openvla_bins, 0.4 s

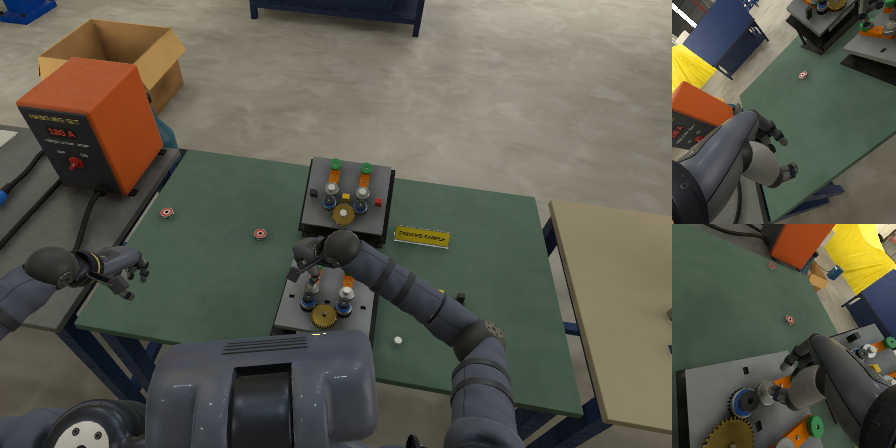R -69 121 1001, -4 67 74, -59 -61 53, 14, tips 15 27 125, 15 67 125, 6 43 74, -10 40 66, -21 39 60. L -426 132 891, -4 67 75, -30 70 -64, 17, tips 15 -25 125, 15 -69 126, 7 -43 74, -10 -40 66, -21 -39 59. Base. Camera 938, 4 -67 -74

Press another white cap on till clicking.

137 138 119 128 128 128 36 128 128 128 128 128 128 128 128 128 128 128 128 128 128 128 128 128 128 128 128 128 45 128 128 128 128 128 128 128 128 128 128 128 128 128 128 128 128 128 128
